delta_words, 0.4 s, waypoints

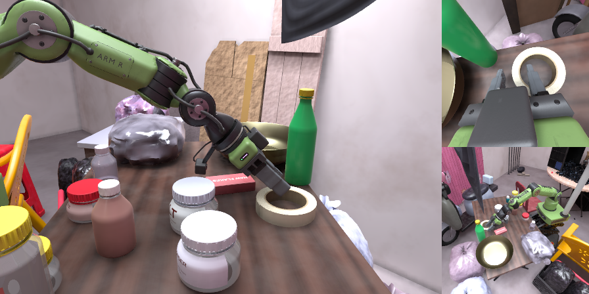R 116 275 555, 72 69 6, 8 0 -100, 48. Camera 1014, 0 34 94, 100 -1 0

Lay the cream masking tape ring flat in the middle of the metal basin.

R right 7 down 12 away 1 tipaway 0 close 15
